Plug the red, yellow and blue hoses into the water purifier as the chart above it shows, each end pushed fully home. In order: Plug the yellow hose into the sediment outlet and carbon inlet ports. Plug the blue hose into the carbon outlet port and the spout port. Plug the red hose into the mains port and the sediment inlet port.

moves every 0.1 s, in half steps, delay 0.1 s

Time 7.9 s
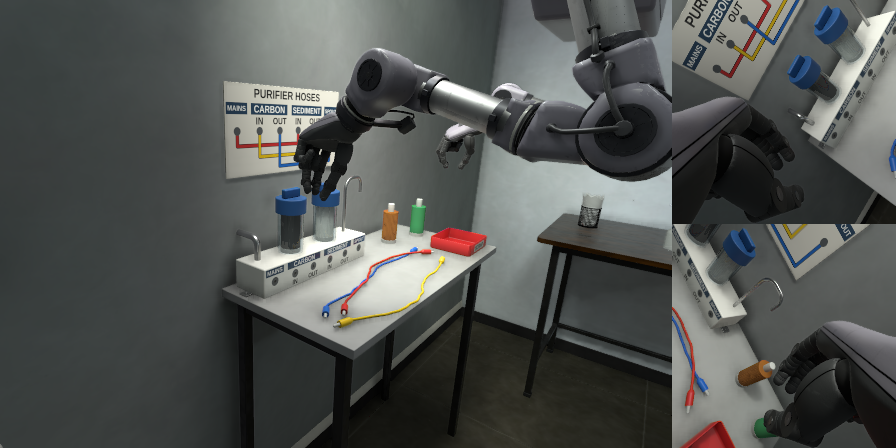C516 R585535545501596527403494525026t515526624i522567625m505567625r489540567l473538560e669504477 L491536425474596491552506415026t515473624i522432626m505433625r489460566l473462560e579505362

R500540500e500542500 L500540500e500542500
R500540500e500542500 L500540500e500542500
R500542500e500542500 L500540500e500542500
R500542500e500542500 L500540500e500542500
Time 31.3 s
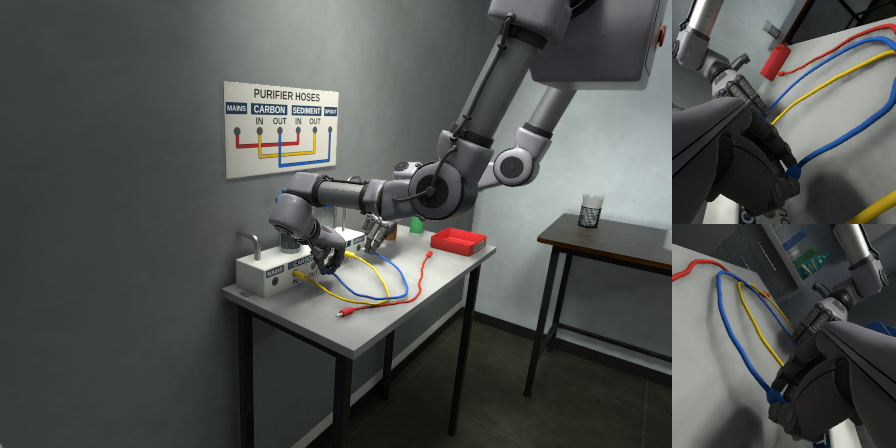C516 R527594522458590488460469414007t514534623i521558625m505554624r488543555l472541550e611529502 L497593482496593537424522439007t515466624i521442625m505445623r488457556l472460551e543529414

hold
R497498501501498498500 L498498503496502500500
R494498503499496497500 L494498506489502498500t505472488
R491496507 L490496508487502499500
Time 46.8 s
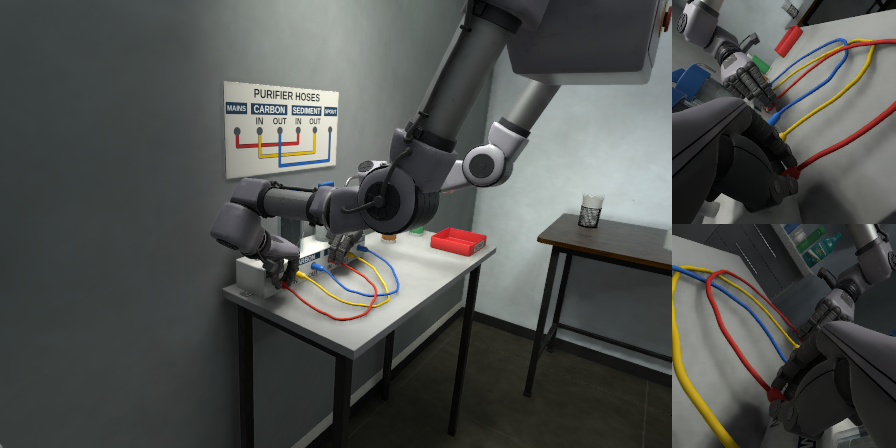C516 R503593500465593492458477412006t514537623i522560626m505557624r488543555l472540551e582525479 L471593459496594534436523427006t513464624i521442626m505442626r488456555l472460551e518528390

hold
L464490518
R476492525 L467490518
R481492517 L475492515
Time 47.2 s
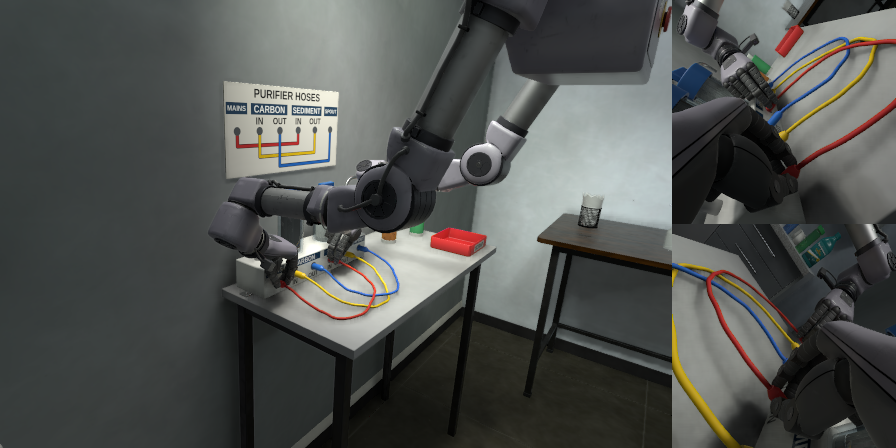C516 R502593501465593492458477412006t515539622i522561626m505558625r488543555l472540551e581525480 L471593459496594534436524427006t513463624i521441626m505442626r488456555l472460551e518528390

R488494509 L485494510
R492496502 L491496507
R497498498 L497498505
R497498498 L498498503
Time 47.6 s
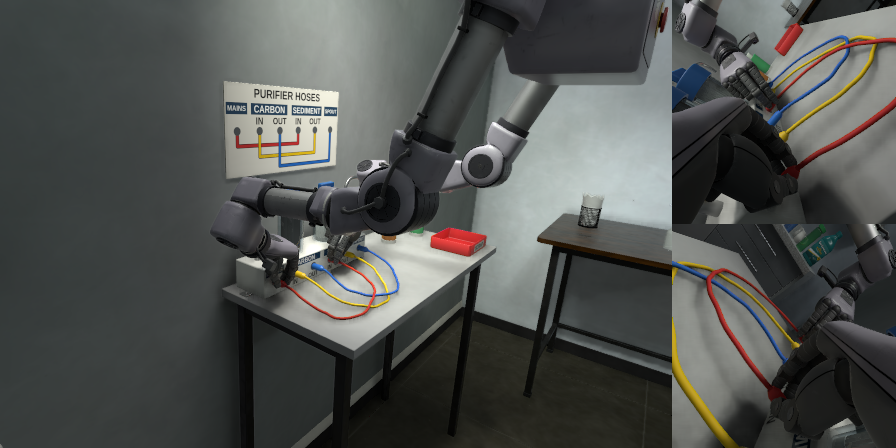C516 R502593500464593494457478412006t514538622i522561626m505557625r488543555l472540551e584527477 L471593459494594534436523427006t513463624i521442626m505442626r488456555l472460551e521529388

R497498498
hold
hold
R498498499t503521491i499487495m500489495 L499498502t504475490i499513495m500513494
R501500498t501500500i500500501m500499500 L501500498t501500500i500501500m500501500
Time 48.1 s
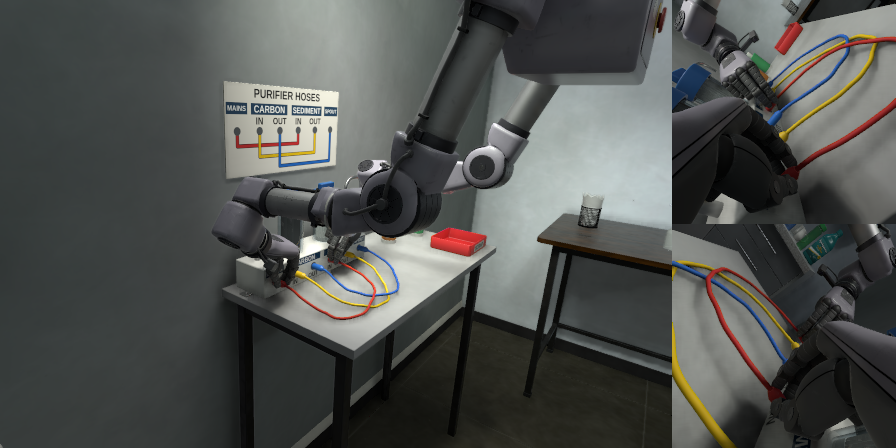C516 R502593500464593494457478412006t514537622i522561626m505557625r488543555l472540551e584527477 L471593459494594534436522426007t512464624i521442626m505442626r488456555l472460551e521529388

Rt500499500i500501500m500501500 Lt500501500i500499500m500499500
hold
Rt500501499i500501499m500501499 Lt500499499i500499499m500500499
R501498498t500501500m500501500 L501498498t500500499m500499499
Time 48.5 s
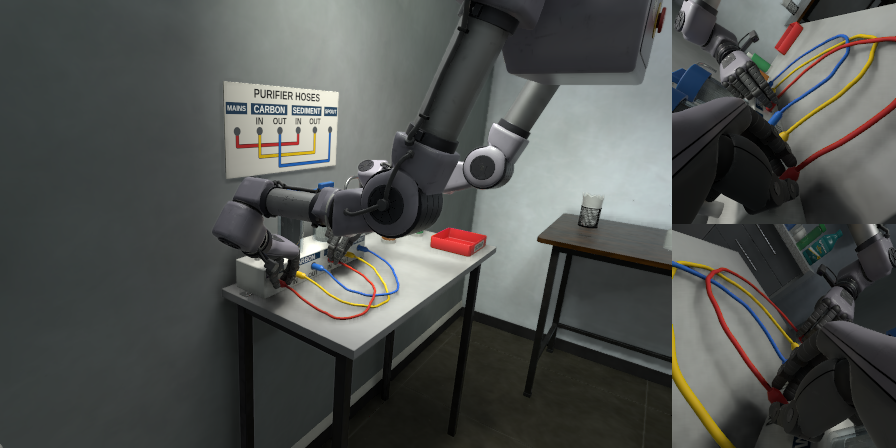C516 R502593500464593494457478413011t514534623i522562626m505559625r488543556l472540551e584527476 L471593459493594534436523426012t512467624i522440626m505440626r488456555l472460551e522529388

R507484495t500497500i500504500m500505500 L503490495t500504499i500496499m500496499
R514468492t501492501i501506500m500508501r500498504l500499504 L507480492t502507500i501493500m500493499r500502505l500501504
R533456499i500504500m500507500r500499505l501497505 L512468488t502507501i501493501m500493500r500503506
R552454510m500504500r500499505l501498506 L515460483i500496500r500501506l500501505
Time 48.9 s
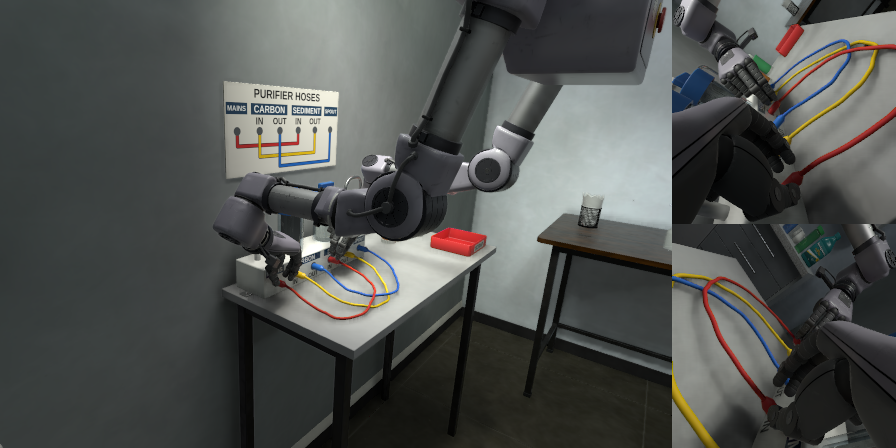C516 R506587499464593494457478413024t515528624i522568626m505566625r488542559l473539554e589529473 L472589457493594534436522426024t514473624i522434626m505434625r488459559l473461554e524530385

R574460525r500499505l500499505 L519460472t501501500r500501505l500501504
R585468536r500499505 L522462459r500501505l500501504
R592478540r500499504 L524470451
R597480545r500499502l500500501 L521474445
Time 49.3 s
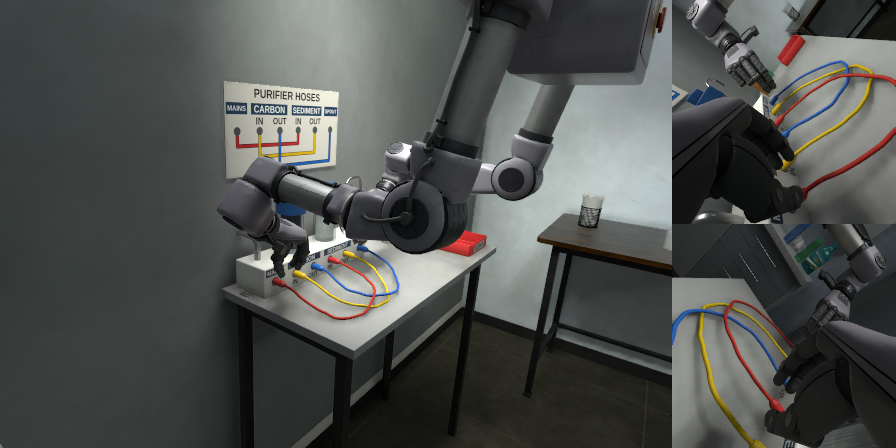C516 R524579506464593495457478413026t515526624i522568626m505567625r489541565l473538559e606532477 L477580449493594534436522426026t515474624i522432625m505432626r489460566l473462559e529532374

R595482544 L521478445
R594484546 L519478444
R587486542 L520482447
R574486536 L517486455
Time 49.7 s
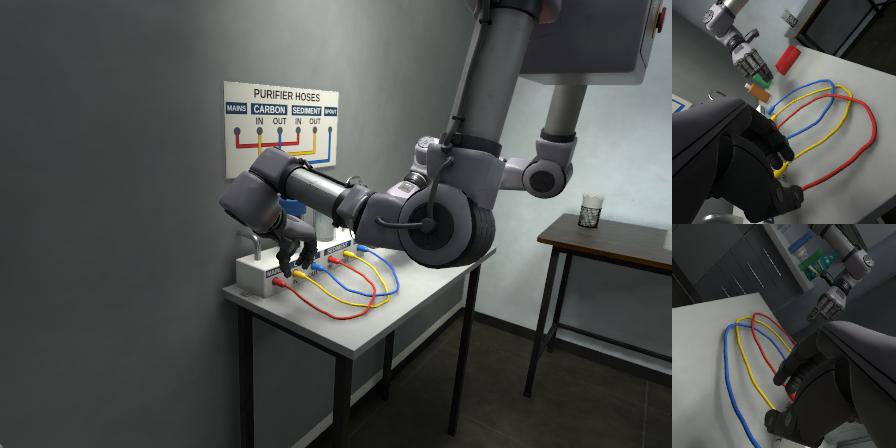C516 R544575516464593494457478412026t515526624i522568626m505567625r489540566l473538559e628529489 L481576437493594534436522426026t515474624i522432625m505432626r489460566l473462559e532530359

R557490529 L511488465
R541494522 L507492476
R522496510 L504496486
hold
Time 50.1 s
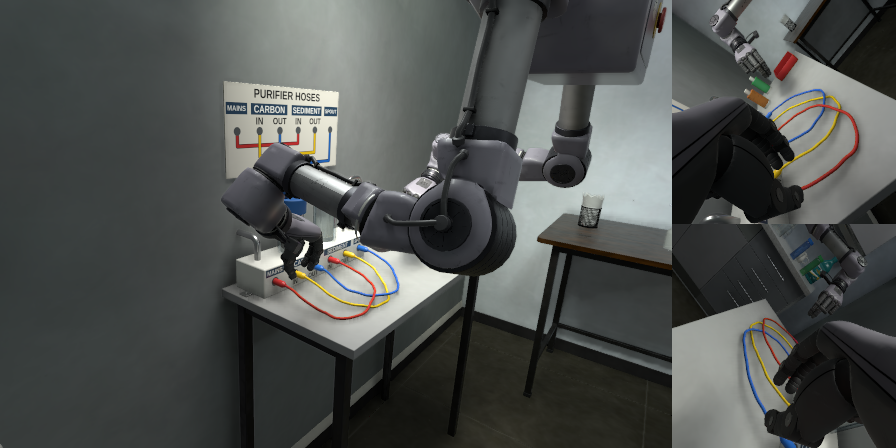C516 R553574520464593494457478413026t515526624i522568626m505567625r489540566l473538560e639524495 L483574432493594534436522426026t515474624i522432625m505432626r489460566l473462559e532528351

hold
hold
hold
hold
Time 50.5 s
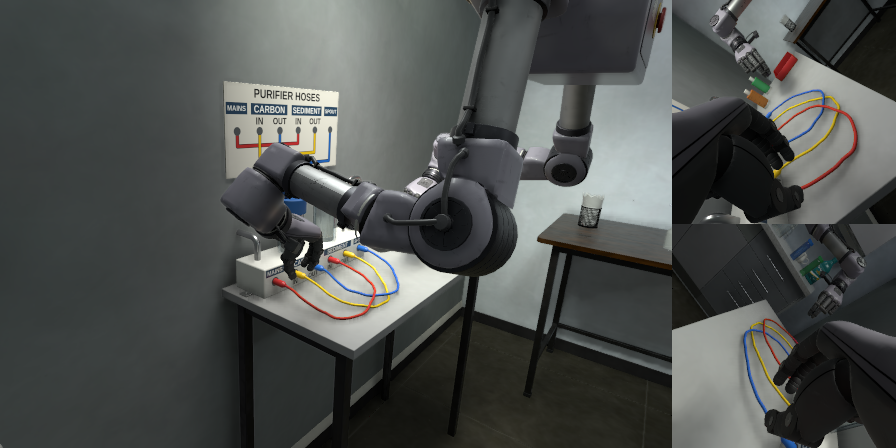C516 R553574520464593494457478413026t515526624i522568626m505567625r489540566l473538560e639524495 L483574431493594534436522426026t515474624i522432625m505432626r489460566l473462559e532528351

hold
hold
hold
hold
